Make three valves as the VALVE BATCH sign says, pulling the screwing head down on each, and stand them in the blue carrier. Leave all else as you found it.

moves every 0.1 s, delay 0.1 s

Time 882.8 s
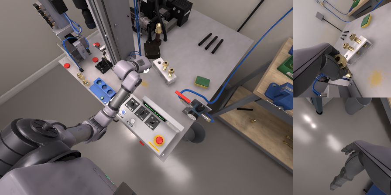C568 R551761144471571436551568553096t515488623i526606624m505606625r484606622l460602603e511644145 L492657363500591541413520456015t515470624i522439625m505439625r488458556l472460551e433650273 E540568

L470503475500535510500
L469502476498536511500
L469502478497535511500
L469501481495534510500
L469501484492532509500
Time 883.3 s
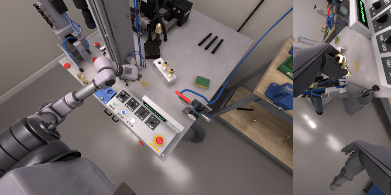C568 R550761144471571436551568553096t515488623i526606624m505606625r484606622l460602603e511644145 L476659349509591539402501519015t515470624i522439625m505439625r488458556l472460551e390632286 E540568

L469500486489529507500
L470499488487524503500
L469499491484519499500
L468498494481513496500
L467497495479507493500
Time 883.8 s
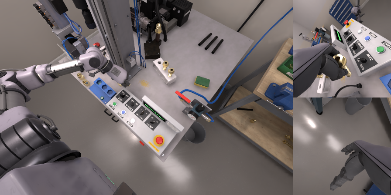C568 R551761144471571436551568553096t515488623i526606624m505606625r484606622l460602603e511644144 L460660341516598513421505561015t515470624i522439625m505439625r488458556l472460551e372597304 E540568

L465498497477501490500
L464499500475492489500
L464499504474484489500
L468499509474478492500
L472499513473475496500m500520489r500499499
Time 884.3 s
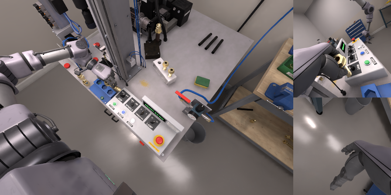C568 R551761144471571436551568553096t515488623i526606624m505606625r484606622l460602603e511644144 L443659339536590475420544542015t515470624i522439625m505439625r488458556l472460551e370585308 E540568

L478499515472474500500
L482499516473475503500
L485499519473477507500
L486499522472478509500
L488499524472478511500
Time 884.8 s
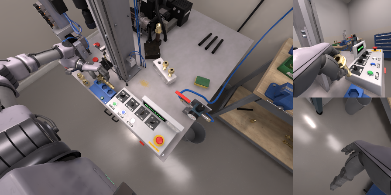C568 R551761144471571436551568553096t515488623i526606624m505606625r484606622l460602603e511644144 L433658347549573453413544478015t515470624i522439625m505439625r488457555l472460551e369587306 E540568

L489499525473478512500
L490499526474479513500
L489499529474478514500
L489499531475477515500
L489499533477477515500
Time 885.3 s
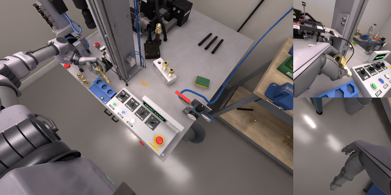C568 R551761144472571436551568553096t515488623i526606624m505606625r484606622l460602603e511644145 L427657360556559441427501432015t515470624i522439625m505439625r488457555l472460551e370588307 E540568

L488498536481477515500
L487497539486479516500
L488495540498487517500
L491494537510497516500
L494493531517507515500
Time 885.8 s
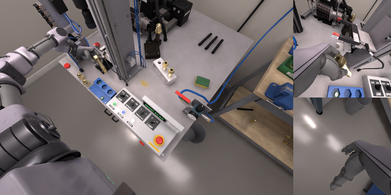C568 R551761144472571436551568553096t515488623i526606624m505606625r484606622l460602603e511644145 L421656380557563448458468415015t515470624i522439625m505439625r488457555l472460551e373589309 E540568

L496494522519513513500
L497495518520517512500
L497495517521519511500
L497494518520519511500
L496494519519516509500
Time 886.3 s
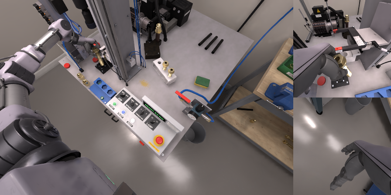C568 R551761144472571436551568553096t515488623i526606624m505606625r484606622l460602603e511644145 L418655392529589464441487421015t515470624i522439625m505439625r488457555l472460551e377593312 E540568

L495492523517509506500
L496491525513501502500
L502492521507497499500
L506496513503496498500
L506498506
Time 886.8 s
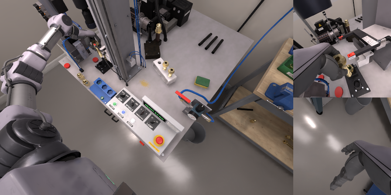C568 R551761144472571436551568553096t515488623i526606624m505606625r484606622l460602603e511644144 L417651404520597484435501424015t515470624i522439625m505439625r488457555l472460551e382597314 E540568

L502499502
hold
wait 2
L502499501501500500500
L504498502502500501500
L506498502
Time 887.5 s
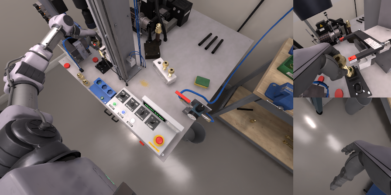C568 R551761144472571436551568553096t515488623i526606624m505606625r484606622l460602603e511644145 L418651405521597485436502423015t515470624i522439625m505439625r488457555l472460551e383598315 E540568

L506498502501500501500
L506499503
L505499503
L505499502
L505500501
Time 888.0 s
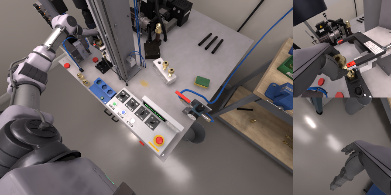C568 R551761144472571436551568553096t515488623i526606624m505606625r484606622l460602603e511644145 L421651406520597487436503424015t515470624i522439625m505439625r488457555l472460551e384600315 E540568

L505501501
L503502501
L500502501
L499502501
L500502501
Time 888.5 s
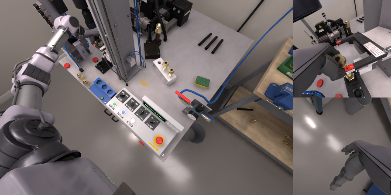C568 R551761144472571436551568553096t515488623i526606624m505606625r484606622l460602603e511644145 L423652407520597487436502423015t515470624i522439625m505439625r488457555l472460551e386601316 E540568

L500502500
L500503500
hold
L499499500
hold
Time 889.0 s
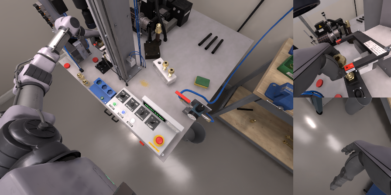C568 R551761144472571436551568553096t515488623i526606624m505606625r484606622l460602603e511644145 L423653407520597487436503424015t515470624i522439625m505440625r488457555l472460551e387602316 E540568

Li499518493m500521488
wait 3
Lt503475490i499513495m500515492
L500499500t501492498i500504499m500505498
Lt500501500i500499500m500499500
hold
Li500499500m500499500
Lt500501500
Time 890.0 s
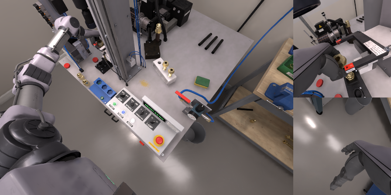C568 R551761144472571436551568553096t515488623i526606624m505606625r484606622l460602603e511644144 L423653407520597487436503423020t515472624i522437625m505437626r488457555l472460551e386602316 E540568

Lt500503500i500497500m500497500
L499499501t500507500i501493500m500492499r500501503l500501503
L492494506t500508500i501489500m500488499r500501505l500502505
L486489511i501492500m500491500r500501505l501502506
L484487513501502502500r500501505
L484487510502504505500r500501505l500500503
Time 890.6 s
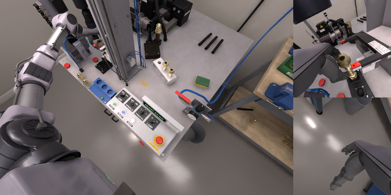C568 R551761144472571436551568553096t515488623i526606624m505606625r484606622l460602603e511644145 L420650409520597487436503423038t515480624i523426625m505426625r488458560l473462556e389601318 E540568

L484485504504509509500r500501504l500500502
L484484497506514513500r500501503
L484485491505519515500
L484489486502521514500
L486493482500523512500
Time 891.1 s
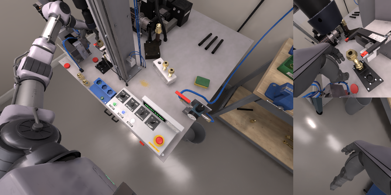C568 R551761144471571436551568553096t515488623i526606624m505606625r484606622l460602603e511644144 L410643410499600492421495438040t515481624i523426625m505425625r489460566l473462559e390597320 E540568

L486497477498525512500
L487500475497527511500
L487502475497528509500
L488504476496528509500
L489506476496529509500
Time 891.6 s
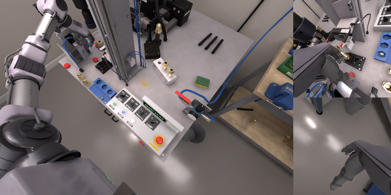C568 R551761144472571436551568553096t515488623i526606624m505606625r484606622l460602603e511644144 L402641399476597497405476481040t515481624i523426625m505425625r489460566l473462559e385593319 E540568

L492509476497531510500
L493511477497532512500
L494511480497530513500
L496511483498528514500
L498513482499527518500
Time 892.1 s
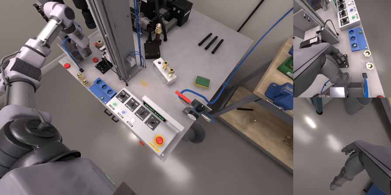C568 R551761144472571436551568553096t515488623i526606624m505606625r484606622l460602603e511644145 L396645388458590511417457535040t515481624i523426625m505425625r489460566l473462559e382594316 E540568

L501515481501526521500
L504516481505523522500
L506516481509520522500
L510518479513515520500
L517519477518511515500
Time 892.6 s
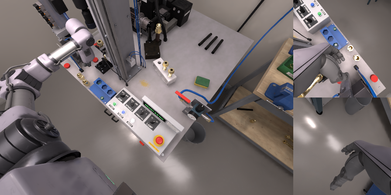C568 R551761144472571436551568553096t515488623i526606624m505606625r484606622l460602603e511644144 L396652379439568541462429560040t515481624i523426625m505425625r489460566l473462559e378602308 E540568

L527520470523504506500
L534519466525497495500
L540517465524491485500
L543515467520488476500
L542512471516487471500
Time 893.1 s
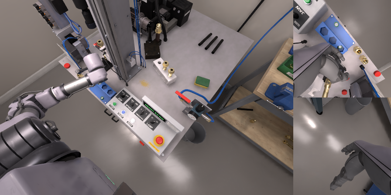C568 R551761144472571436551568553096t515488623i526606624m505606625r484606622l460602603e511644145 L411661364437544564465410527040t515481624i523426625m505425625r489460566l473462559e377620289 E540568

L541510473512486469500
L540508475507485467500
L539506477504486466500
L538505480500485466500
L536504483496484467500
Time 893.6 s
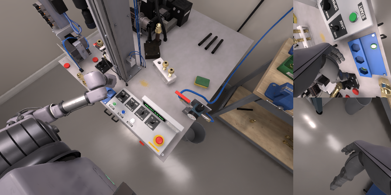C568 R551761144472571436551568553096t515488623i526606624m505606625r484606622l460602603e511644144 L434667349451565558418443494040t515481624i523426625m505425625r489460566l473462559e374624275 E540568

L533503487491484468500
L531502489488484469500
L526501492485485471500
L524502493483486473500
L518502496482488477500
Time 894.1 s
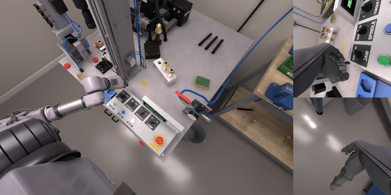C568 R551761144472571436551568553096t515488623i526606624m505606625r484606622l460602603e511644145 L453669340483592534405493471040t515481624i523426625m505425625r489460566l473462559e369619275 E540568

L514503497484490480500
L509505499487493484500
L506508499490495489500
L503513500
L501516499
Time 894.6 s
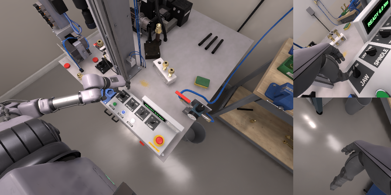C568 R551761144471571436551568553096t515488623i526606624m505606625r484606622l460602603e511644144 L461671337511599508412513454040t515481624i523426625m505425625r489460566l473462559e366612280 E540568

L498512494
L495505489500500500500
L496500488
L499500487
L502501487t503502501
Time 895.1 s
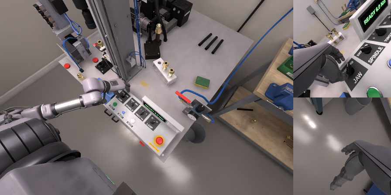C568 R550761145471571436551568553096t515488623i526606624m505606625r484606622l460602603e511644144 L460676334512599507412514454039t512479624i523426625m505425625r489460566l473462559e367616274 E540568

L504500489t503502501
L506500492t504502501
L507500494
hold
Lt503498500
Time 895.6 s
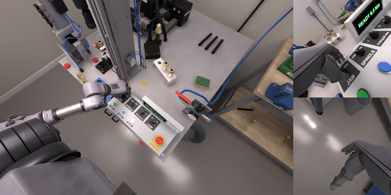C568 R551761144472571436551568553096t515488623i526606624m505606625r484606622l460602603e511644144 L462676329512599507412514454043t515483625i523426625m505425625r489460566l473462559e369620268 E540568

hold
Lt501497500
L501499500t500497499
L500496500t500496499
L499492501t500496499
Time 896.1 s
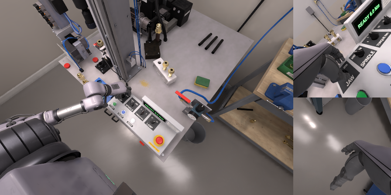C568 R551761144472571436551568553096t515488623i526606624m505606625r484606622l460602603e511644145 L462676329512599507412513454043t516483625i523426625m505425625r489460566l473462559e369621268 E540568

L498488502
L499486503501500500500t499496500
L500483506504499502500
L500480509507498504500t499500500
L500480513510496505500t499502500
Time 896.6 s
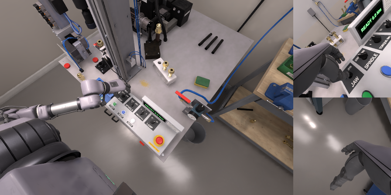C568 R551761144471571436551568553096t515488623i526606624m505606625r484606622l460602603e511644144 L461669330511599509412514454038t516479624i523426625m505425625r489460566l473462559e365612275 E540568

L500483515511496505500
L501490510507497503500
hold
hold
L499500500
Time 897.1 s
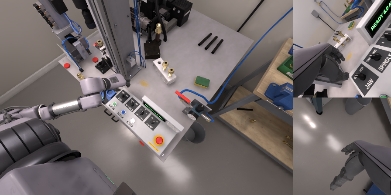C568 R551761144472571436551568553096t515488623i526606624m505606625r484606622l460602603e511644144 L461662336504597522414515451040t515480624i523426625m505425625r489460566l473462559e367615275 E540568

hold
hold
B499501501
B495507506
B486519515
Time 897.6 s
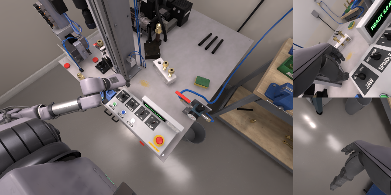C568 R551761144472571436551568553096t515488623i526606624m505606625r484606622l460602603e511644144 L461662336504597522414515451040t515480624i523426625m505425625r489460566l473462559e366615275 E540568

B476531525
B470539531
B469541533
B472537530
B478529523
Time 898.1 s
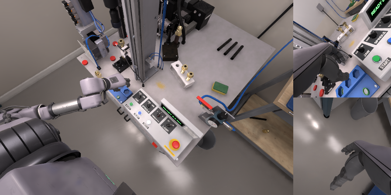C568 R550761144471571436551568553096t515488623i526606624m505606625r484606622l460602603e511644144 L461662336504597522414515451040t515480624i523426625m505425625r489460566l473462559e367615275 E540568

B488516513
hold
hold
hold
hold
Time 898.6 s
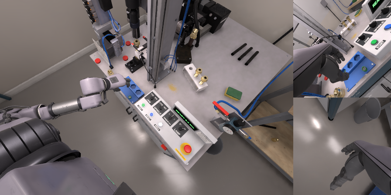C568 R551761144472571436551568553096t515488623i526606624m505606625r484606622l460602603e511644144 L461662336504597522414515451040t515480624i523426625m505425625r489460566l473462559e366615275 E540568

hold
hold
hold
hold
L500496503499499504500
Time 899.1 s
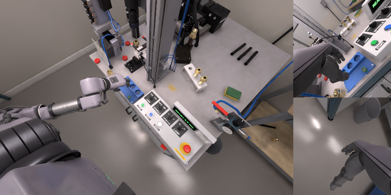C568 R551761144472571436551568553096t515488623i526606624m505606625r484606622l460602603e511644144 L461662336504597522414515451040t515480624i523426625m505425625r489460566l473462559e366615275 E540568

L500491506499498508500
L500485509498498512500
L498481510496499515500
L497475513493501517500
L496470515492503519500
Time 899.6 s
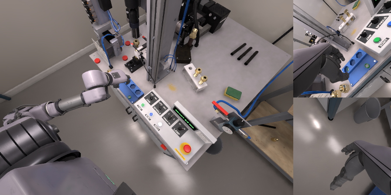C568 R551761144472571436551568553096t515488623i526606624m505606625r484606622l460602603e511644145 L460656339488597519414499449040t515480624i523426625m505425625r489460566l473462559e374622280 E540568

L495460518490507520500
L493452520489511519500
L488445522491514516500
L487442521492517512500
L486441520495517507500
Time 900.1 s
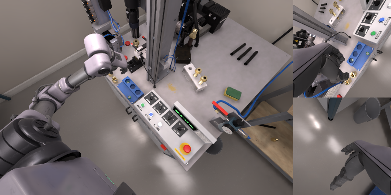C568 R551761144472571436551568553096t515488623i526606624m505606625r484606622l460602603e511644144 L456634348459591508413464465040t515481624i523426625m505425625r489460566l473462559e391620305 E540568

L487442520497517503500
L487442520498516499500
L488443520498515495500
L488442521498513489500
L489441522497511484500
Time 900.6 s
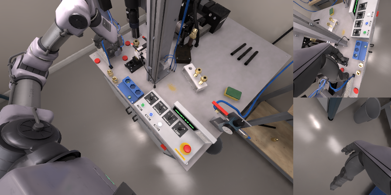C568 R551761144472571436551568553096t515488623i526606624m505606625r484606622l460602603e511644144 L449603359459590517409459496040t515481624i523426625m505425625r489460566l473462559e387592320 E540568

L490441524497508477500
L493443525496505472500
L494443527494501469500
L498446529493499468500
L502453531492495471500
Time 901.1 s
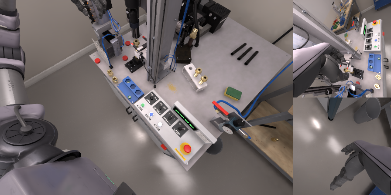C568 R550761144471571436551568553096t515488623i526606624m505606625r484606622l460602603e511644144 L446572372504599513401503510040t515481624i523426625m505425625r489460566l473462559e383576322 E540568

L505460533492492475500
L510474531493489483500
L513487528494487491500
L513500520496489497500
L511509511499494499500
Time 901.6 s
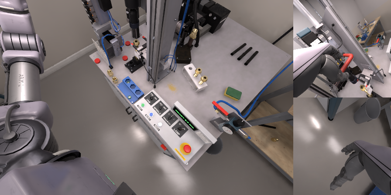C568 R551761144472571436551568553096t515488623i526606624m505606625r484606622l460602603e511644144 L451553387540592505409540493040t515481624i523426625m505425625r489460566l473462559e398576331 E540568

L507510504500497500500
hold
hold
L500500501
L501502501t500498500i500502500m500502500
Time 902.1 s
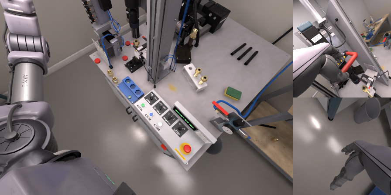C568 R551761144472571436551568553096t515488623i526606624m505606625r484606622l460602603e511644144 L454556390540591506410541487040t515481624i523426625m505425625r489460566l473462559e399578331 E540568

L505510502t500495500i500505500m500505500
L509519502m500505500
L509521502t500496500i500505500m500505500
L507517501t500496500i500501500m500505500
L505512500t500496500i500501500m500505500
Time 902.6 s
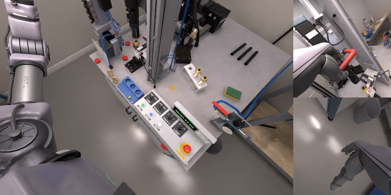C568 R551761144472571436551568553096t515488623i526606624m505606625r484606622l460602603e511644144 L457562391540591506410541487031t515476624i523429626m505430625r489460566l473462559e397581330 E540568

L503507500t500496500m500505500
Lt500496500m500506500
Lt500496500m500506500
Lt500496500m500506500
L500501500t500496500m500506500
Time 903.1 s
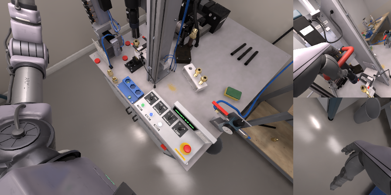C568 R551761144472571436551568553096t515488623i526606624m505606625r484606622l460602603e511644144 L458565391540591506410541487021t515470624i523430626m505439626r489460566l473462559e396582329 E540568

L500506500t500496500m500506500
L500513500t500496500m500506500
L499524500499500500500t500496500m500505500
L499535500t500496500
L499544500t500496500
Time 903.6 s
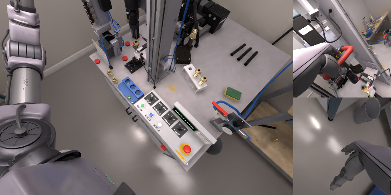C568 R551762145472572436551568553096t515488623i526606624m505606625r484606622l460602603e511644144 L458568391540591507409541488010t515464624i523430626m505448626r488458562l473462559e393583327 E540568

L499547500t500496500
L499545500t500496500
L499539499t500498499i500503499m500502499
L499532499t501486494i499510498m500507496r500503502l500500499
L499525499t503473487i499516496m500515492r500502500l500500497
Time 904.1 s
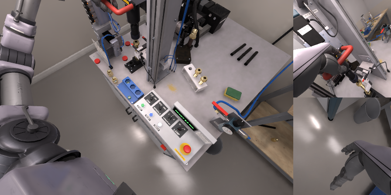C568 R551761145472572436551568553096t515488623i526606624m505606625r484606622l460602603e511644144 L458586391539592508409540488004t515459624i523430625m505449626r488457562l473462559e383583321 E540568

L499517500t505466480i498519494m500519488r500500499
Lt504469482i499514495r500499498
L499507499m500510493l500500498
Lt502474485m500506497r500501499l500500498
Ll500500498
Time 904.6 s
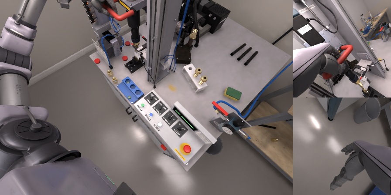C568 R551761145472572436551568553096t515488623i526606624m505606625r484606622l460602603e511644144 L458591391539592507409540488000t517451621i522440623m505461619r488454560l473462556e382583319 E540568

L499507499l500499498
L499512499
L499518499l500499498
L499521499t503473484m500508494l500499498
L499519499
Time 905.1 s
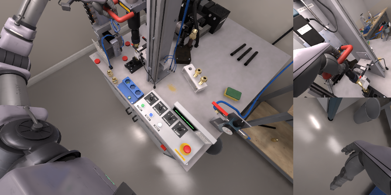C568 R551761145472572436551568553096t515488623i526606624m505606625r484606622l460602603e511644144 L458593391539592508409539488000t517451621i522440623m505461620r488454560l473461553e381582319 E540568

L499517499
L499518498
L499520498
L499520498
L499519498
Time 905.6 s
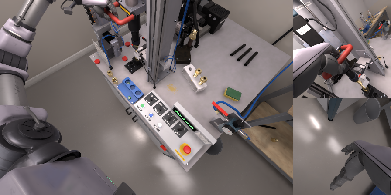C568 R551762145472572436551568553096t515488623i526606624m505606625r484606622l460602603e511644144 L458596391538592509409539489000t517451621i522440623m505462619r488454560l472461552e379582318 E540568

L500519498
L500520498
L499520498
L499520498
hold
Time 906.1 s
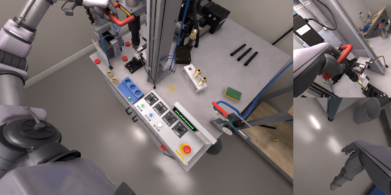C568 R551762145472572436551568553096t515488623i526606624m505606625r484606622l460602603e511644144 L458597391538592509408539489000t517451621i522440623m505462619r488454560l472461552e379582317 E540568

L499520498
L499520498
L499520498
L499520498
L499521498
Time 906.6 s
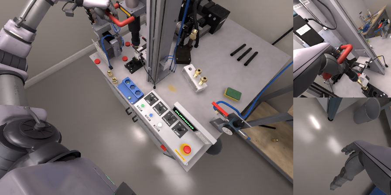C568 R551762145472572436551568553096t515488623i526606624m505606625r484606622l460602603e511644144 L458598391538592510408539489000t517451621i522440623m505462619r488454560l472461552e379582317 E540568

hold
L499520498
L499520498
L499521498
hold
